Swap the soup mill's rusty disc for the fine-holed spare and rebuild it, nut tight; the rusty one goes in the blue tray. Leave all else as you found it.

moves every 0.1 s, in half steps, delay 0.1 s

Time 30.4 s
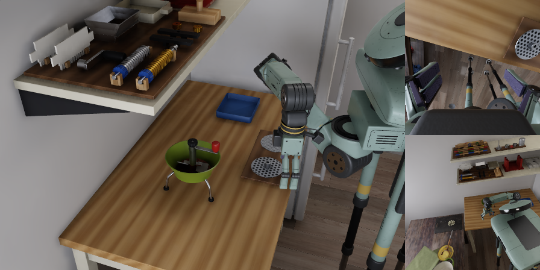C535 R561692480500600500508500600120e560656566

hold
B495500500
B483500500
B473500500
B473500500
B484500500
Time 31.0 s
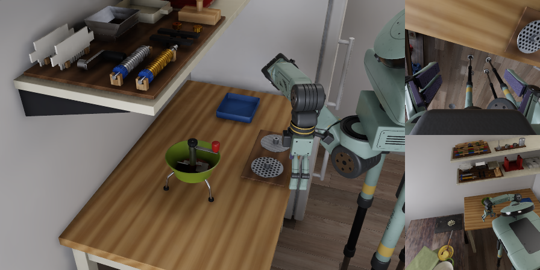C535 R571691479500600500507500600120e569656566

hold
hold
hold
hold
hold
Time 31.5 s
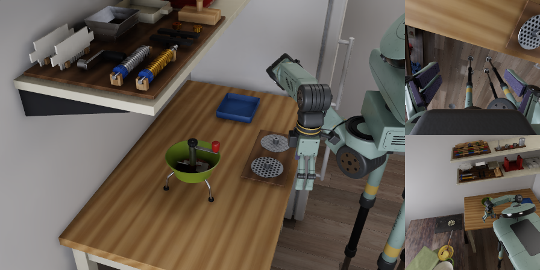C535 R571692479500600500508500600120e570656566

hold
R482494512501502507500
R459486526502504516500
R436478538501508524500
R423474548503508529500
R416472553504510532500e530508526
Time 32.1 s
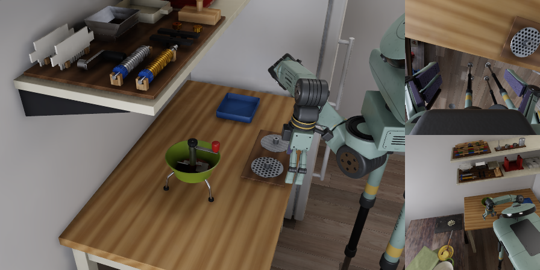C535 R561688485487599501512501599120e574659570

R414472553506510533500e549490528
R414472553507510534500e559480525
R414470554507510534500e545490521
R416470553507510534500e528502516
R420474551508510532500e520504513
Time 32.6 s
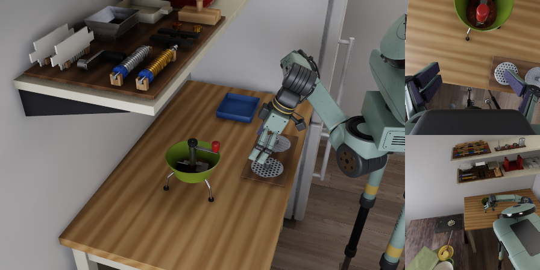C535 R537680500459591509521500598120e585657577

R435478540506508527500
R457484525506504518500
R477492512502502510500
hold
hold
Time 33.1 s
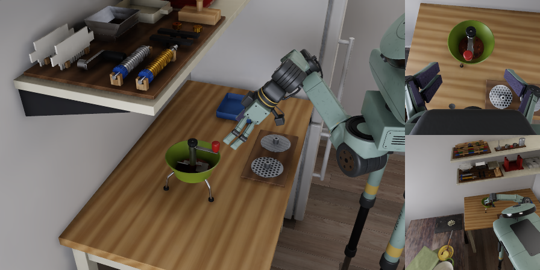C535 R525676508445582515526500597120e587658578

R500500500
R497500501500500500460
R481502505500500500460
R462504508502498501460
R446504510
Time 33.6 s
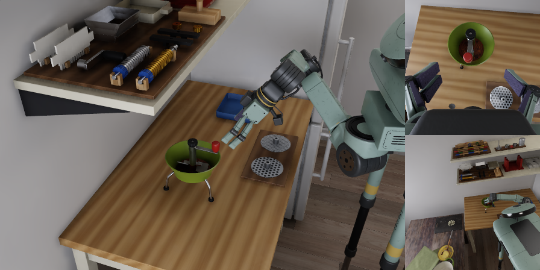C535 R522676509445582515526500597120e586659578

R438502513
R433504515
R433508515499500502460
R438520513499500502460
R449532513499500502460
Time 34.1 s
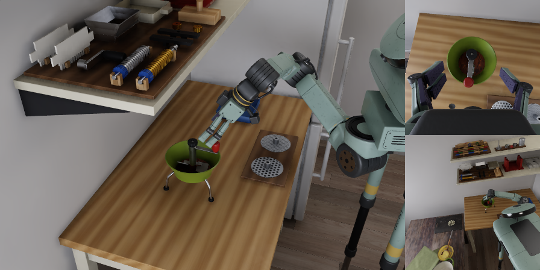C535 R504678512445582515525500597098e581661576

R463540510499500502460
R473544506499500502465
R484538502
R490526502
R495514502
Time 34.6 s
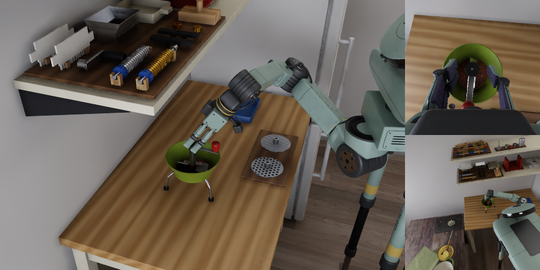C535 R496688514444582514525500597052e579666577

hold
hold
hold
R500500500500500500460
R500500500500500500460
R500500500500500500460
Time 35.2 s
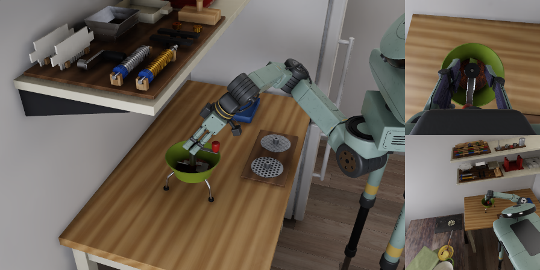C535 R496689514444582514525500597045e579666577

R500500500500500500460
R500500500500500500466
hold
hold
hold
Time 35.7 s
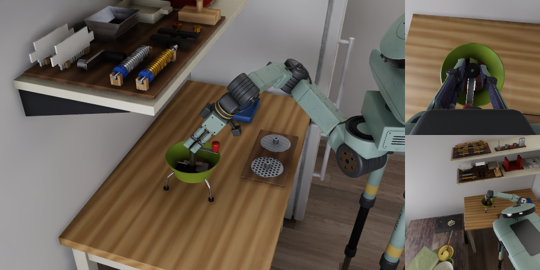C535 R496689514444582514525500597028e579666577

R500494500
R500486500501500498500
R500476500
R502466501e496492494
R509462495
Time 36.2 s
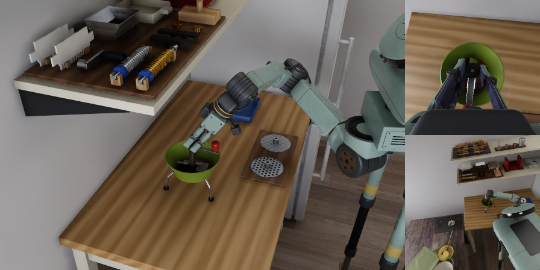C535 R495688515446583515525500597028e578665576

R519456486
R530464476
R543476466
R549490462
R552492459
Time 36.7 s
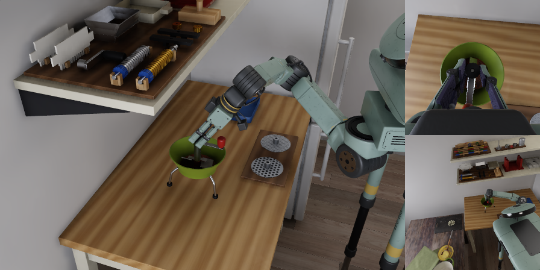C535 R502683509445582515525500597028e578661574

R553490457
R554490456
R550490458
R549492462
R539496471
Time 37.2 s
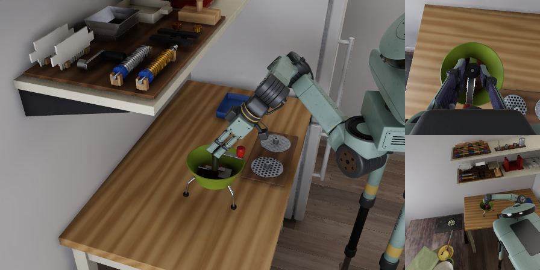C535 R516683497445582515525500597028e577656571

R526504481
R515504491
R507498499
hold
hold
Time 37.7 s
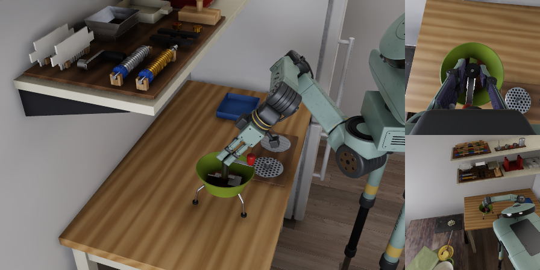C535 R520685494445582514525500597028e577655570

R503490499501500503500
hold
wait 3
R504488500
hold
R504488500
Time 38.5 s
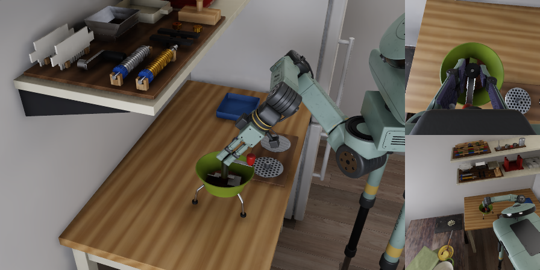C535 R520685494445582515525500597028e577655570

hold
hold
R504498500
R504508500
R504512500
R500518500500500500520
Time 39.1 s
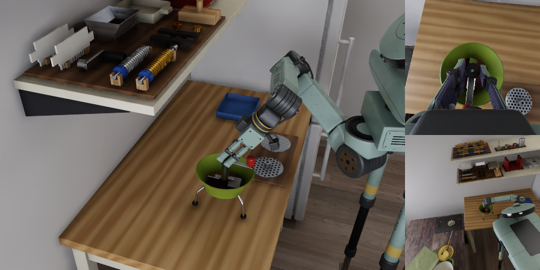C535 R520688494445582515525499597028e576656570

R500510500
hold
hold
hold
hold
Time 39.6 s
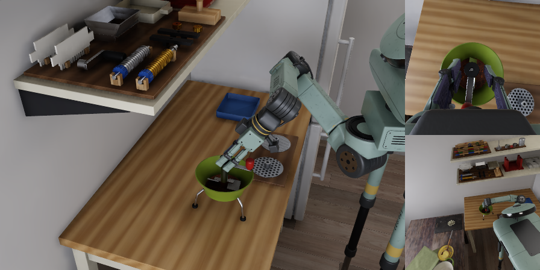C535 R520689494445582515525500597048e576656571

R500500500498500495500
R496492500490500467500e476514490
R492482499484500436500e455516474
R492476499481500422500e445512461
R494476498480506429500
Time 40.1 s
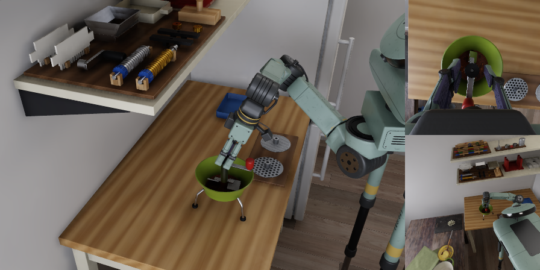C535 R519686494481598505525500597048e568659566

R496484498485538459500
R497494501493574486500
R502498501500590500500
R502500501502592501500
R500500500500592500500e520472498
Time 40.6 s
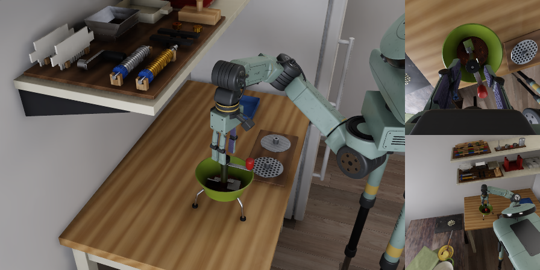C535 R519684494500600501578499563048e569653562

R497500501499594502500e513484499
R500500500499592502500e502500501
R500500500500590500500e499502502
R500500500500590500500e497502501
R500498500500594500500e496504500
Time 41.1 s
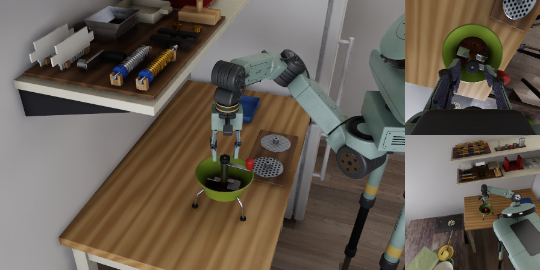C535 R519684494500600500598500480048e570651562

R500500500500592500500e501498498
R500500500500584500500e505492498
R500500500500554500500
R500500500500518500500
hold
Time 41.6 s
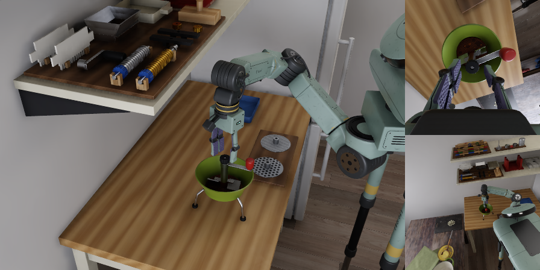C535 R519684494500600500570500429048e571650562

hold
hold
hold
R498500499
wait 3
R502514501
R502524501
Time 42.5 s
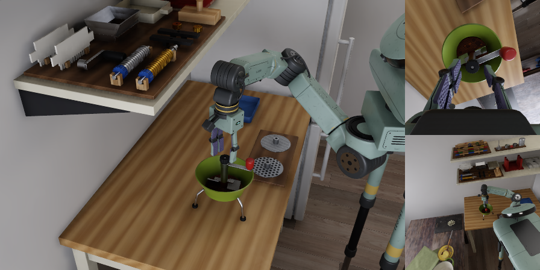C535 R519684494500600500571500429048e571650562

R499518502
R500504500
hold
hold
R500500500500500500460
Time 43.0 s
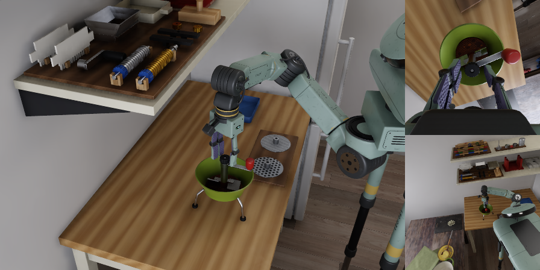C535 R519687494500600500571500429048e571651563

R500500500500500500460
R500500500500500500460
R500500500500500500460
R500500500500500500466
R500500500
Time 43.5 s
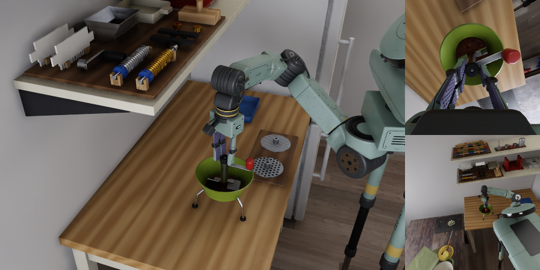C535 R519687494500600500571500429028e571651563

hold
hold
R500500500500498500500
R500502500499484502500
R500504500499466502500
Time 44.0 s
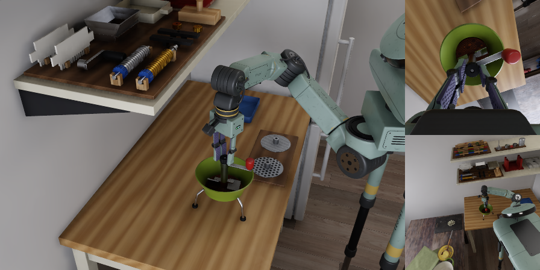C535 R519687494500600500572500430028e571652563

R500506500500434500500
R500506500500404500500
R500506500500390500500
R500506500502392501500e485524500
R500506500500392500500e498502499
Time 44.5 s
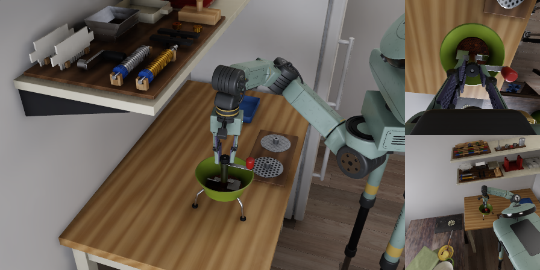C535 R519687494500600500600500499028e565660564

R500506500500392500500e497504501
R500506500500392500500e500500500
R500506500500390500500e498504499
R501506498500392500500e496504498
R501506498500390500500e500500500
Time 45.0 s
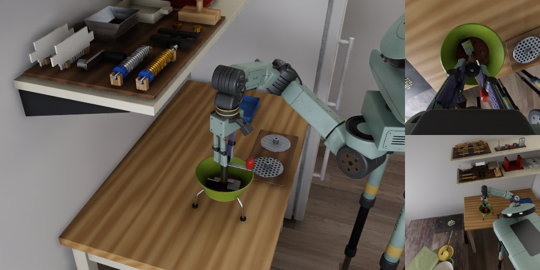C535 R519687494500600500554500584028e565661564

R501506498500392500500e497504501
R501506498500390500500e500502500
R501506498500390500500e494512499
R501506498500396500500
R501506498500426500500
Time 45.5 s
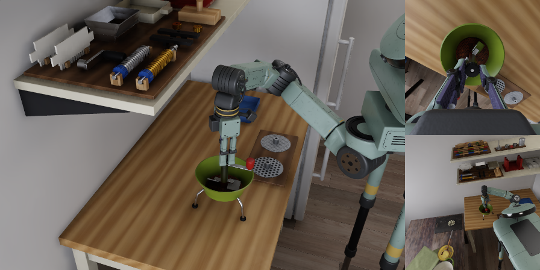C535 R519687494500600500457500590028e563664563

R501506498500460500511e499502502
R501504498
R500500500500506500500
R500496500500546500500
R500498500500582500500e526460500
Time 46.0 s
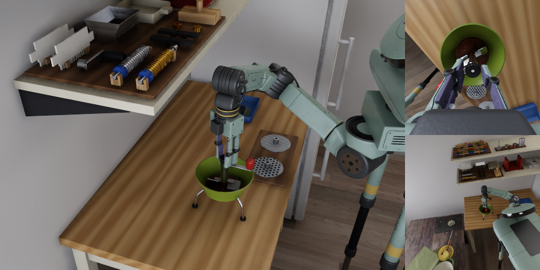C535 R518687494500600500440500580039e564662563

R500500500500596500500
R499500502500602500500
R500498500500600500500
R500500500500604500500e513482499
R500500500499600502500e497508503
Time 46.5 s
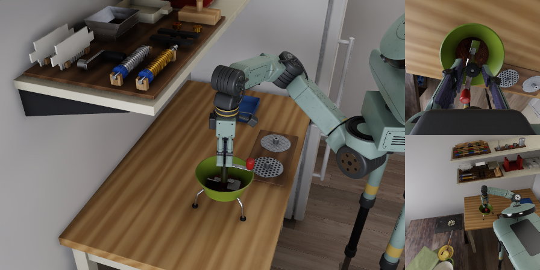C535 R519687494500600501529499596039e571652563

R499500502499600502500e498504504
R500500500498602499500e502498501
R502500501498604499500e500502500
R500500500500600500500e503498499
R500500500500602500500e498500499
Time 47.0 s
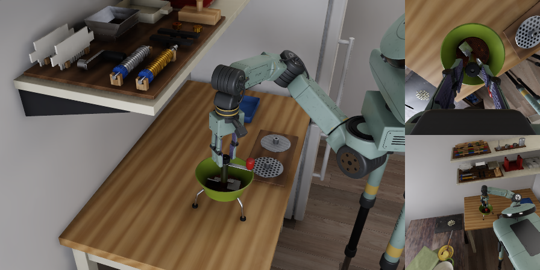C535 R519687494500600500595500531039e571652563

R500500500500604500500e502496501
R500502500500602500500e500498500
R500500500500602500500e496508500
R500500500500600500500e498504499
R500500500500602500500e500500500
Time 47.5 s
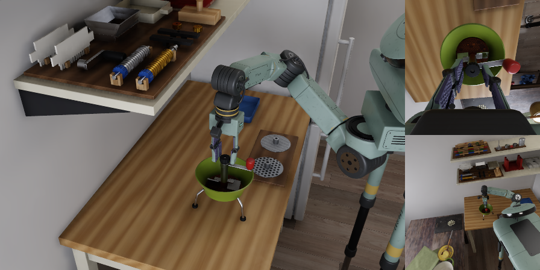C535 R519687494500600500579500439039e570652563

R500500500500602500500e499500502
R500500500500604500500e504496502
R500500500500600500500e500500500
R500500500500602500500e503498499
R500500500500602500500e503498499
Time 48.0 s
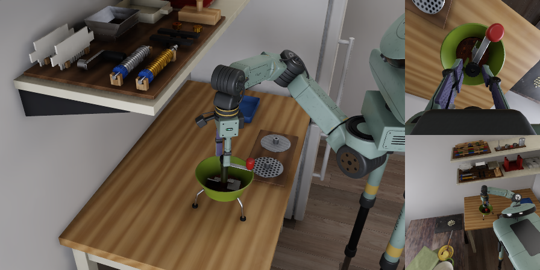C535 R519687494500600500496500400039e571652563

R500500500500604500500e500500500
R500500500499602502500e497502501
R500500500500602500500e497504501
R500500500500602500500e498502499
R500500500500602500500e503494499
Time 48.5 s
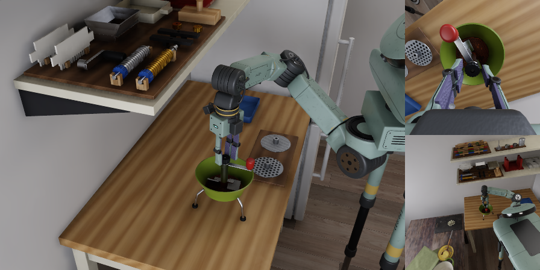C535 R519687494500600500415500448039e570652563

R500500500500594500461
R500500500500560500500
R500500500500526500500
hold
hold
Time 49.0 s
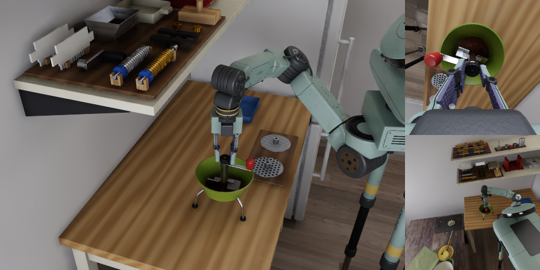C535 R519687494500600500400500503028e573648562

R500500500500454500500
R500500500500408500500e468548508
R500500500500390500500
R500500500500392500500
R500500500500390500500
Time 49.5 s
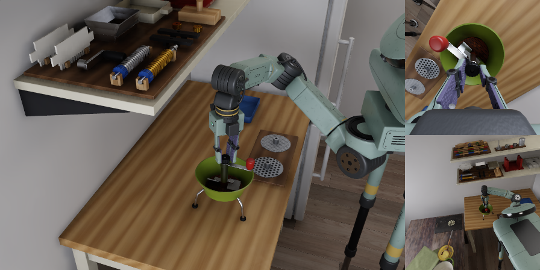C535 R519687494500600500419500442028e566658564

R500500500500390500500e487520499
R500500500500390500500e504494500
R500500500500392500500e502496501
R500500500502392501500e500500500
R500500500502392501500e502498501
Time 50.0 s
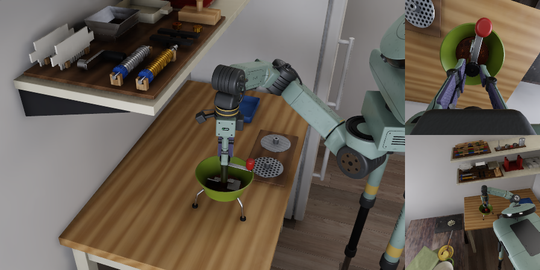C535 R519687494500600500509500400028e565660563

R499500502500392500500e498502499
R499500502502390501500e500498500
R500500500502392501500e498502499
R500502500500390500500e500500500
R499502502502392501500e503496499
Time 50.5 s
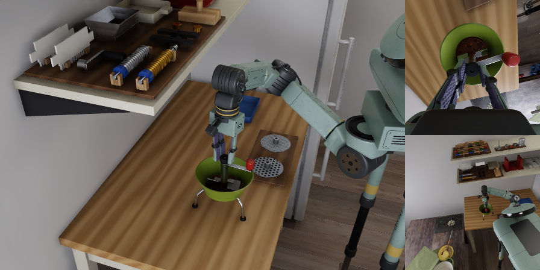C535 R519687494500600500590500457028e565661564

R499502502502392501500e498502499
R499502502500390500500e500500500
R498502499500390500500e500500500
R498502499502392501500e500500500
R498502499500390500500e506494502
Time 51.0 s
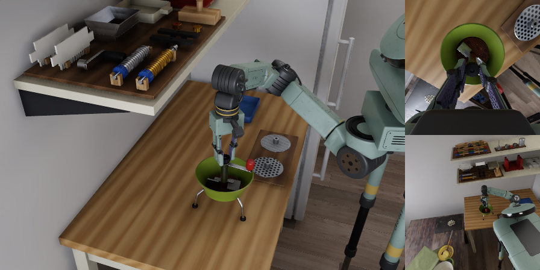C535 R519687494500600500584500555028e564661563

R498502499500390500500e502498501
R498502499500390500500e500502500
R498502499500390500500e502500501
R498502499500392500500e497506501
R498502499500392500500e496508500
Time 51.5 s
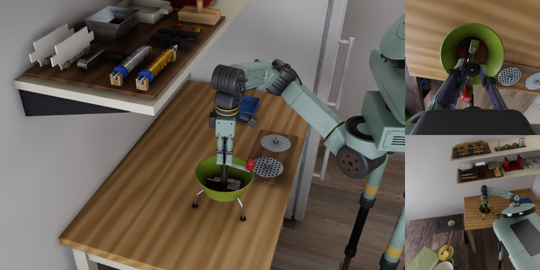C535 R519687494500600500496500600028e565661563

R500502500500396500500e496508500
R500502500500426500500
R500502500500462500511
hold
R501502498500506500500
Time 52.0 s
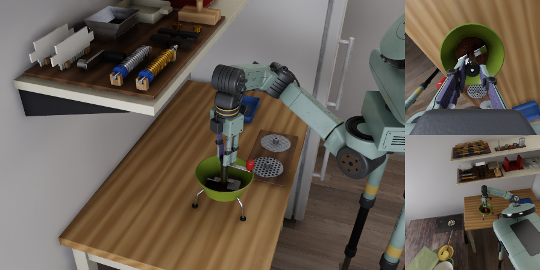C535 R519687494500600500434500575031e563663563

R501500498500546500500
R500500500500582500500e525462502
R500500500500598500500
R500500500500600500500
R500500500499600502500e520472500
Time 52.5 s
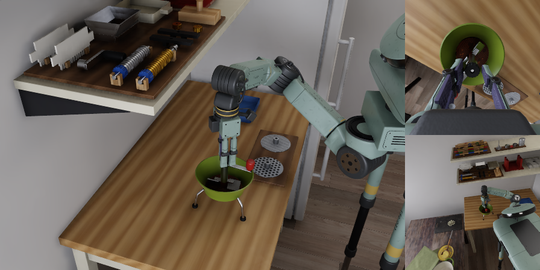C535 R519687494500600501491499600039e569654563

R499498502499600502500e513482499
R500500500498602499500e502498501
R500500500498602499500e502500501
R500500500500602500500e503498499
R500500500500602500500e500500500
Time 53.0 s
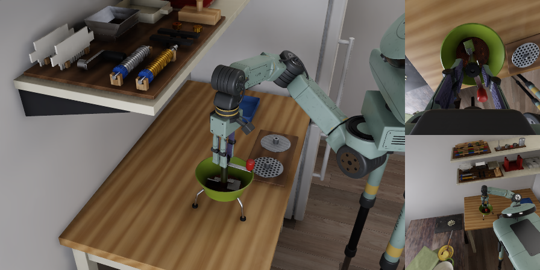C535 R518687494500600500577500564039e571652563

R500500500500600500500e502496501
R500500500500600500500e500500500
R500500500500602500500e496508500
R500500500500604500500e500502500
R500500500500602500500e499502502
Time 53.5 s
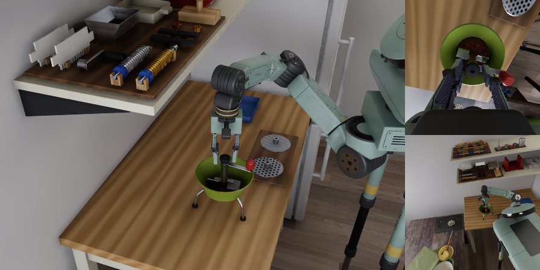C535 R519687494500600500596500473039e570652563

R500500500500602500500e502498501
R500500500500600500500e502498501
R500500500500602500500e500500500
R500500500500600500500e504496500
R500500500500602500500e500500500
